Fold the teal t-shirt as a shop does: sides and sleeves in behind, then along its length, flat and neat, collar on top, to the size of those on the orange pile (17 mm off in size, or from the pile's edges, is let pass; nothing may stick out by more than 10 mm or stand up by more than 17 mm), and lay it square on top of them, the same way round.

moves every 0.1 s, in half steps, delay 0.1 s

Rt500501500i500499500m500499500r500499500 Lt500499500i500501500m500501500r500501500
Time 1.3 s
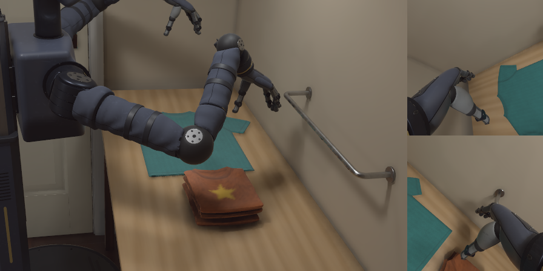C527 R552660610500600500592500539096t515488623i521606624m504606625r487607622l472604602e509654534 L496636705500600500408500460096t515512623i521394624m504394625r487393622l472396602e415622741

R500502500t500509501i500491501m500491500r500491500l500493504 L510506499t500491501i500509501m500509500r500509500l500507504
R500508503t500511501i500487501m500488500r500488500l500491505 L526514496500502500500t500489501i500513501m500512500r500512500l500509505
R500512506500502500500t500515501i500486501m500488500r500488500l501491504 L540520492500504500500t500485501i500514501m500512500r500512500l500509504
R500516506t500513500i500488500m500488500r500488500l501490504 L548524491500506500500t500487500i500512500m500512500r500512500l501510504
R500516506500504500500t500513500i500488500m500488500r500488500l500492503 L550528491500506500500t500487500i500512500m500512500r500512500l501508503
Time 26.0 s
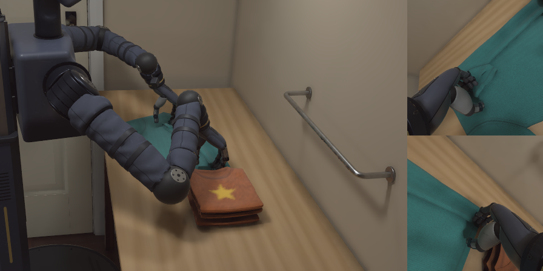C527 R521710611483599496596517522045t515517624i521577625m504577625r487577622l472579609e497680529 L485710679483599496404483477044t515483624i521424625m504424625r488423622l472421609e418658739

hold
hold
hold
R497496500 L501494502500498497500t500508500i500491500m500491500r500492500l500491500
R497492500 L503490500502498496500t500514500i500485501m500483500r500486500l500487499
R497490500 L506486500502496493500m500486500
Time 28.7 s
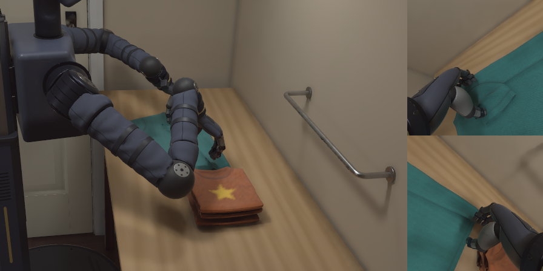C527 R518700610483599496596517522045t515517624i521577625m504577625r487577622l472579609e499677530 L499707683504600501407504464072t515497624i521410625m504409625r488409622l472409608e422660737

L500514500
L500516500
L500514500
L500512500502500499500
L500510500
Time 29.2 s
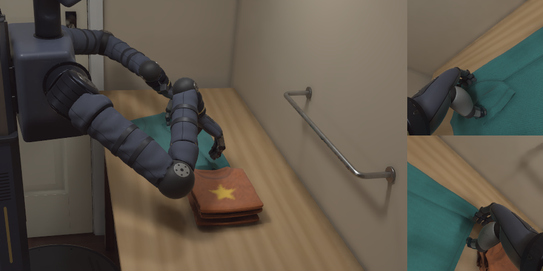C527 R518700610483599496596517523045t515517624i521577625m504577625r487577622l472579609e499677530 L499711683505600502407505464072t515497624i521410625m504409625r488409622l472409608e422661737

hold
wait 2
L501500502t500509500i500492500m500492500r500491500l500493497
L504500502t500516498i500490500m500487500r500489500l500489495
L507500502t500517497m500488500r500490500
L507500502t501513497i500494500r500493500
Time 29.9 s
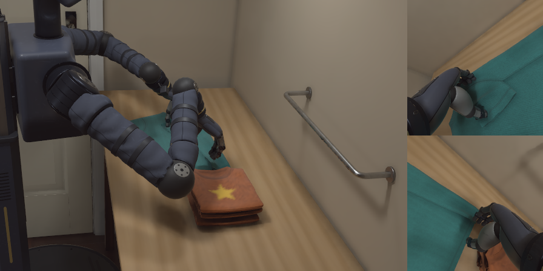C527 R518700610483599496596517523045t515517624i521577625m504577625r487577622l472579609e499677530 L499712683505600502407506464086t515504624i521403626m504403626r488402622l472403606e422662737

L507500502t501507497l500498499
L506500500500498500500t500499501r500498500
L506500500t500494502i500499500
L505500503l500501501
L505498503
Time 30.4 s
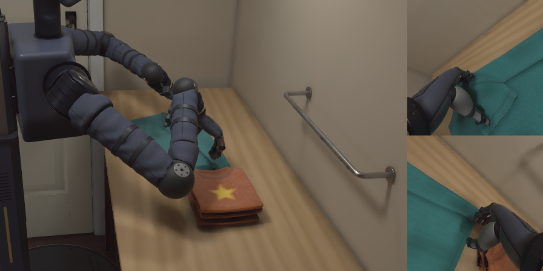C527 R518700610483599496596517522045t515517624i521577625m504577625r487577622l472579609e499677530 L501712684505600502407506463096t515514622i521397625m504396625r488395622l472397603e423662736

L506498500t500498501l500500501
L504500499t500498501
hold
Lt500499500
hold
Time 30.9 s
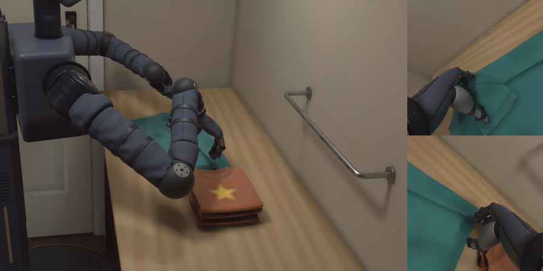C527 R518700610483599496596517523045t515517624i521577625m504577625r487577622l472579609e499677530 L502712684505600502407506463096t515510624i521396625m504396625r488396622l472399604e423662736

R501500502
R505502503 L498494501500498500500
R509504508 L500488503498496501500
R513508510 L500484503498494501500
R515508511 L500484503500492500500
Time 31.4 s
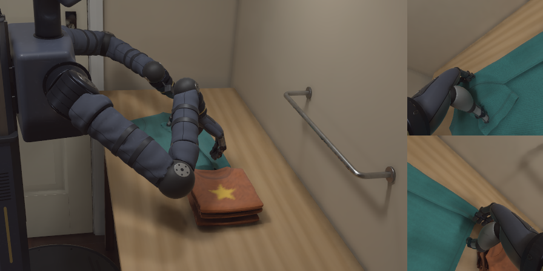C527 R519700611483599496596517522045t515517624i521577625m504577625r487577622l472579609e499677531 L502711684505600502408505462096t515510623i521396625m504396625r488396622l472399604e424661736

R509506508 L500488503
hold
L500500500
hold
hold
hold
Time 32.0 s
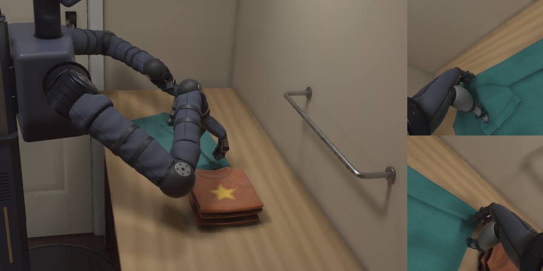C527 R521701612483599496596517523045t515517624i521577625m504577625r487577622l472579609e500678533 L502708685505600502409505459096t515510623i521396625m504396625r488396622l472399604e424661736

R508504506498500501500 L500494503498496501500t500490501i500508501m500508500r500508500l500507503
R516510510 L498490507497492503500t500487501i500511501m500512500r500511500l500510505
R520512514 L499492511498490501500i500512500m500512500r500511500l500511504
R520512514 L497496515500490503500i500509499m500512500r500511500
R517508514 L499500517500492503500i500507500m500505500r500504500l500503501
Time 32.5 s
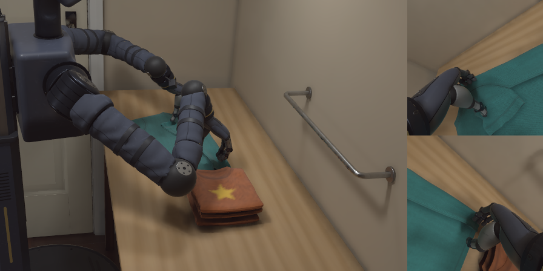C527 R524704615483598495596518522045t515517624i521577625m504577625r487577622l472579609e500678534 L502707686503600501411503454073t515497627i521409626m504408625r488407622l472410609e424660736

R516508513 L499502517498492501500t500499498i500504500m500505500r500504500
R515508511 L499506517500494500500t500501500i500503500r500503500
R512508508 L497508515500494500500t500484500i499511499m500507499
R507508505 L498508510t500498500i499500500m500501500
R501510502 L500508503t500485499i500506500m500504500r500507500l500505500e500496500
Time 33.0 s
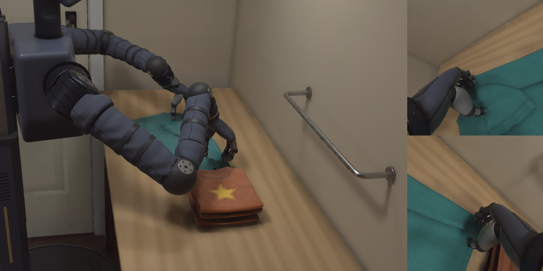C527 R528706617483598495596518522045t515517624i521577625m504577625r487577622l472579609e501679537 L501708691502600501414502448056t515490625i521420625m504417625r488414622l472412610e423661736

R497514500 L500510500t500504499i500495500m500497500r500501500l500502500
R496516498 L499512498m500498500r500499500l500499499
R496514498 L499514498i500495500
R497510500 L500510500l500498500
R500506500 L500506500
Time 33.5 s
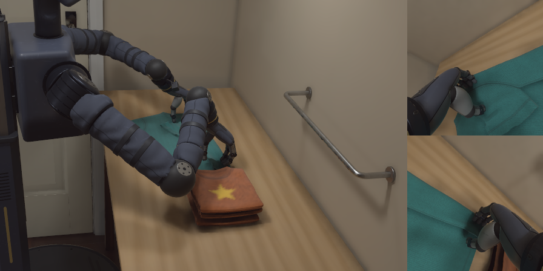C527 R527709617483598495596518522045t515517624i521577625m504577625r487577622l472579609e500680537 L501711691502600501414502448060t515491624i521415625m504415625r488414622l472413609e422661736

L500502500
hold
hold
R493500498 L504500502
R489500496 L508500501
R487500498 L510500502
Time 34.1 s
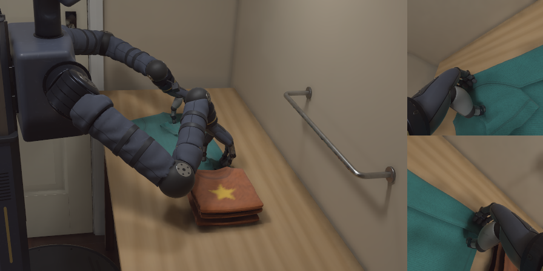C527 R527710617483598495596518522045t515517624i521577625m504577625r487577622l472579609e500680537 L502712691502600501414502448061t515491624i521415625m504415625r488414622l472412609e422661736

R487500498 L511500504
R486500496 L511498504
R486500496 L511498501
R487498498 L511500501
R487498498 L510500502
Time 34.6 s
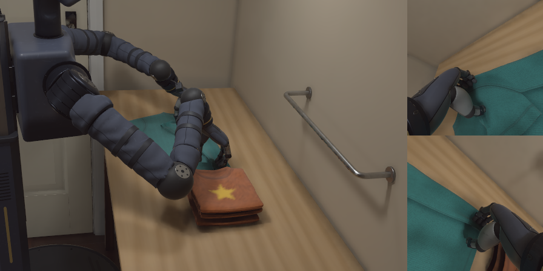C527 R523710616483598496596518522045t515517624i521577625m504577625r487577622l472579609e499681535 L504712691502600501414502448062t515491624i521415625m504415625r488414622l472412609e424661736

R487500498 L510500502
R487500498 L511500504
R486500496 L511500504
R487500498 L510500502
R493500498
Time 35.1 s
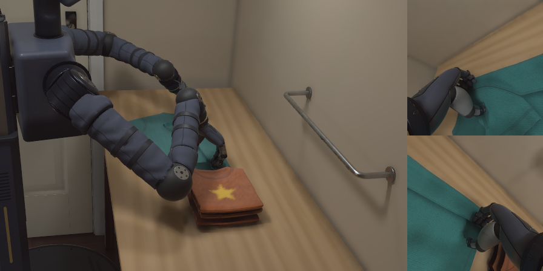C527 R520710616483598496596518522045t515517624i521577625m504577625r487577622l472579609e498681535 L507712692502600501414502448062t515491624i521415625m504415625r488414622l472412609e425661735

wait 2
L500500500
L500498500
R500494500e503490497 L500494500
R500482500e503478497 L500482500e503478500
R500470500e502468499 L500470500e503464500
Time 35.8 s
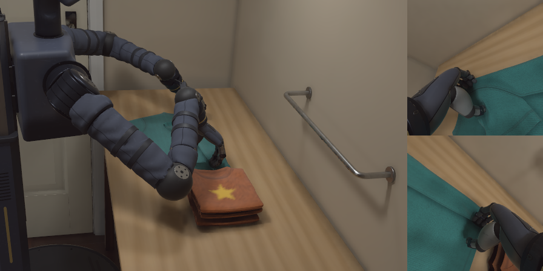C527 R519709615483598495596518522045t515517624i521577625m504577625r487577622l472579609e498681534 L508711692502600501414502448062t515491624i521415625m504415625r488414622l472412609e426661735

R497460500e500462500 L500460500e500458500
R497450500e501456502 L499450498e500456500
R500448500e503454503 L500448500e500454500
R501450502e501454502 L500450500e500456500
R500456500e500456500 L498456501e500456500
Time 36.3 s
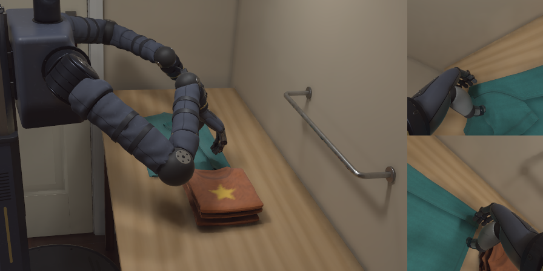C527 R519697615483598495596518522045t515517624i521577625m504577625r487577622l472579609e499670535 L508699692502600501414502448062t515491624i521415625m504415625r488414622l472412609e426650735

R500458500e500456500 L500458500e500456500
R500458500e499458498 L500458500e500458500
R500454500e500456500 L500454500e500456500
R500454500e500456500 L500456500e500456500
R500456500e500456500 L500458500e500456500
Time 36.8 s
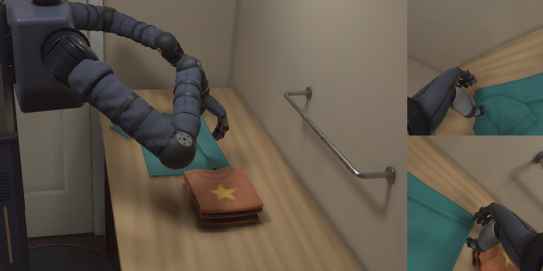C527 R519685615483598496596518522045t515517624i521577625m504577625r487577622l472579609e499658535 L508687692502600501414502448062t515491624i521415625m504415625r488414622l472412609e426638735

R500458500e499456498 L500458500e500456500
R499456498e500456500 L500454500e500456500
R499458498e500458500 L500456500e500458500
R500458500e500458500 L499460498e500458500
R500462500e499458498 L500462500e500458500
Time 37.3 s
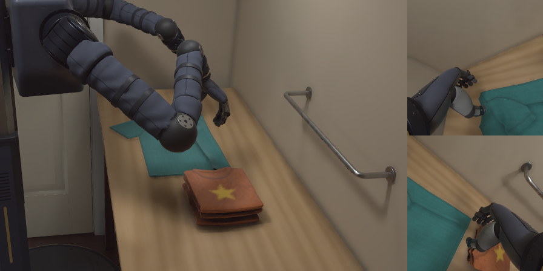C527 R519673615483598495596518522045t515517624i521577625m504577625r487577622l472579609e499647535 L508675692502600501414502448062t515491624i521415625m504415625r488414622l472412609e426626735

R500468500e497460497 L500468500e499462498
R500480500e497472497 L500480500e499474498
hold
hold
hold
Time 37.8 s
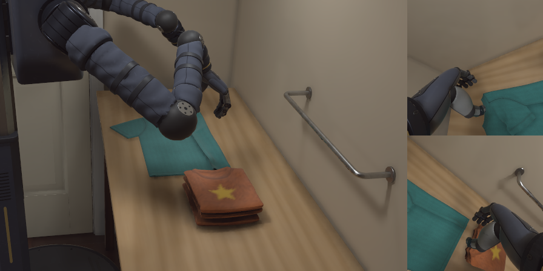C527 R519668615483598495596518522045t515517624i521577625m504577625r487577622l472579609e498638534 L508670692502600501414502448062t515491624i521415625m504415625r488414622l472412609e426618735

hold
hold
R489502496t500505500i500495500m500495500r500494500l500495500 L480500496t500494500i500505500m500505500r500505500l500504500
R479506491502500499500t500508500i500491500m500492500r500492500l500493500 L462504490t500487500i500512500m500512500r500512500l500511500
R472510489500500497500t501512498i500494499m500497499r500494500l500494500 L451508486t500487500m500512500l500511500
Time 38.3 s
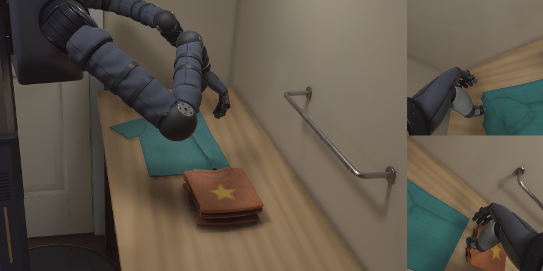C527 R518668615483598496596518522041t515519624i521574625m504574625r487575622l472576609e498639534 L505670692502600501414502448057t515489624i521417626m504417625r488417622l473415610e425619735

R470512489500500497500t500501500i500498500m500497500r500497500 L447510482t500489500i500512500m500512500r500512500l500510499
R467512489502500496500t500502501i500496500m500495500r500495500l500495500 L445512482501502502500t500491500i500508500r500506500l500510500
R466514487i500497500m500496500 L442514481t500493500m500505500r500506500l500504500
R467516486500500497500t500503500i500496500m500496500 L439516481t500498500i500505500m500504500r500505500l500505500e475502511
R464520486500500497500t501508498i500496499m500497499 L436518481t500501500i500501500m500501500
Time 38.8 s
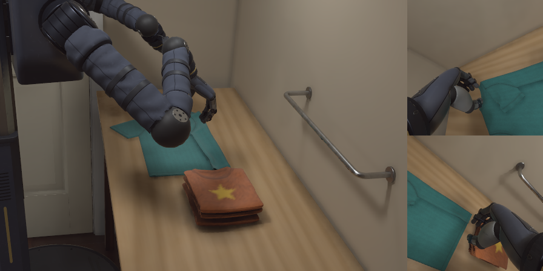C527 R509672612486599497596514523027t515525625i521567625m504567625r487566622l472568609e495641530 L491673687502600501414502449026t515473624i521432626m504432625r488431622l472430609e419622737

R464520486502500496500t502522493i500489497m500493498 L438518480500502500500t500494499i500505499m500503500
R464522486502500496500t500505499i500498500m500499500 L438520480t500498500i500501500m500501500
R464524486500500494500t501510497i500495499m500498499 L439522481t500495499i500504499m500502499
R466526487t499488504i500506502m500503501 L439524481t500501500i500499500m500501500
R467526489502500496500 L442526481m499500500
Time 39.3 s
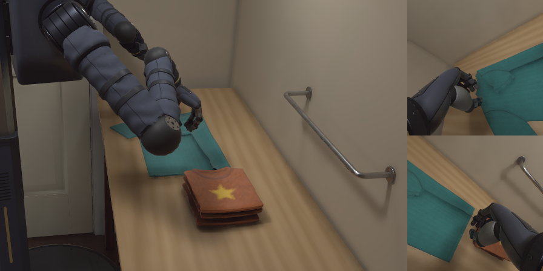C527 R500678608490600498597510523008t516539621i521560624m504563624r487566622l472568609e489644525 L474678682502600501414503450019t515470624i521436625m504435625r488434622l472432609e411625739

R468528488502500496500 L443526483500502500500t500502501m500500501e477514501
R468530488502500496500 L446528483e479514500
R472530489500500494500 L452530484e480518498
R474532491500500494500 L456530485
R477532491502500496500 L458530488500502500500
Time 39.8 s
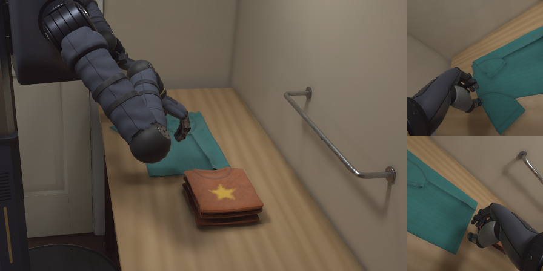C527 R492685605495600499597505523022t515528625i521565625m504565625r487566622l472568609e484647521 L460686677503600501413503451022t515472625i521435625m504435626r488434622l472432609e405630738

R478532490502500496500e484504487 L461532489
R479532491e487504490 L466532487
R482532494500500497500 L470532489
R485532495502500496500 L474532491501502502500
R488532495502500496500 L478530493
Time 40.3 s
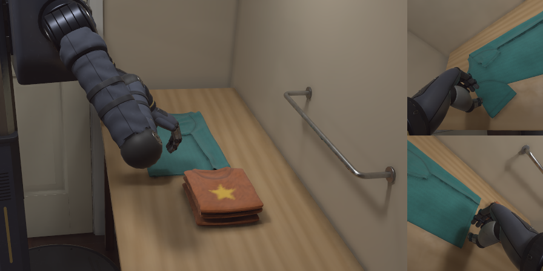C527 R487694603498600500597502523022t515528625i521565625m504565625r487566622l472568609e479649518 L450694674503600501413503452022t515472625i521435625m504435626r488434622l472432609e400635737

R489530493502500496500 L481528493
R489528496500500497500 L482528494
R492524497500500497500 L486526496
R493522498500500497500 L489522496e497504500
R495520497500500497500 L492518497500502500500
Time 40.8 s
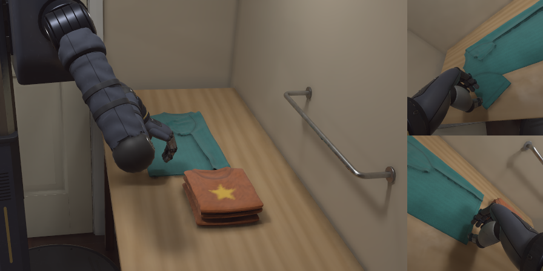C527 R484702602502600501597498523022t515528625i521565625m504565625r487566622l472568609e475651516 L446702673502600502412503452022t515472625i521435625m504435626r488434622l472432609e397639735

R496512498 L496512498
hold
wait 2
R501502502 L500500500
R500506500 L500504500
R500508500 L500510500
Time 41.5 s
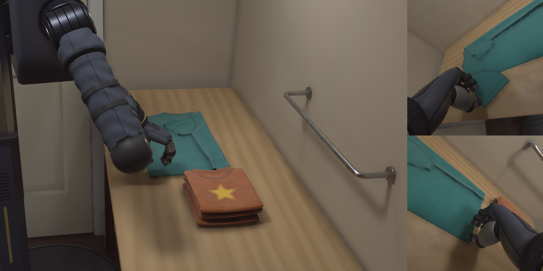C527 R484704602502600501597497523022t515528625i521565625m504565625r487566622l472568609e474652516 L445704672502600502412503453022t515472625i521435625m504435626r488434622l472432609e397639735

R500510500 L498512501
R500512500 L497512500497500500500
R499512498 L498510501
R497510500 L498510501
R497510500 L500512500
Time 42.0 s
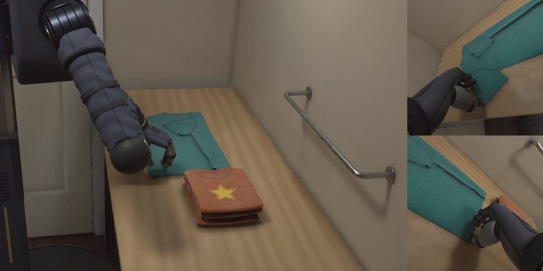C527 R484707602503600501597497523022t515528625i521565625m504565625r487566622l472568609e473652516 L445707672502600501412502453022t515472625i521435625m504435626r488434622l472432609e396639735

R500512500 L500512500
R500512500 L500510500
R499512498 L498510501
R497512500 L498512501
R498510501e505500503 L498512501
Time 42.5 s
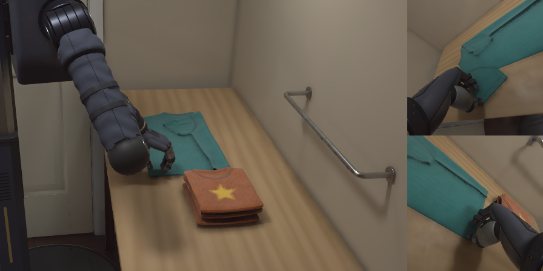C527 R483710602502600501597497523022t515528625i521565625m504565625r487566622l472568609e472653516 L444710673502600501412502453022t515472625i521435625m504435626r488434622l472432609e396640734

R500510500 L499510498498498501500
R502510499498500501500 L500510500
hold
R498502501 L500502500
hold
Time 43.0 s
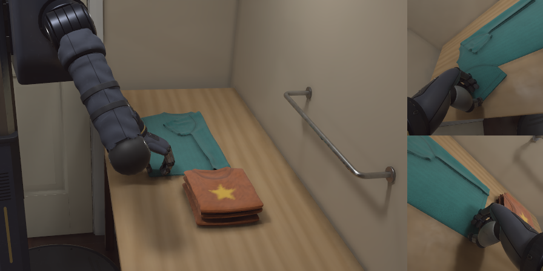C527 R483713602502600500597498523022t515528625i521565625m504565625r487566622l472568609e473653516 L444713673502600500412501452022t515472625i521435625m504435626r488434622l472432609e395641734

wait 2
R500502500 L500502500
L500504500
R500504500 L500506500
L500506500m500499499
hold
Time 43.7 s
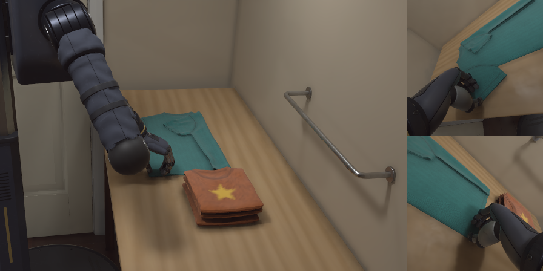C527 R483713602502600500597498523022t515528624i521565625m504565625r487566622l472568609e473653517 L444713673502600500412502452021t515471625i521435625m504435626r488434622l472432609e395641734

Rm500500501
R500504500
Lt500501500
hold
Rm501501500 Lt501501500
Li501500501
Ri501501500 Lt501501500m500500501
hold
Rt500501500i500499500m500499500r500497500l500498500 Lt501500500i500503500r500503500l500502500
R503504500t500505500i500496500m499495500r500494500l500495500 L501506502t500496500i500507499m500505500r500506500l500505500
Rl500495500 L503506503l500505500
R506506500t500505500i500495500m500495500r500494500l500495500 L504506502i500506500m500505500r500506500l500505500
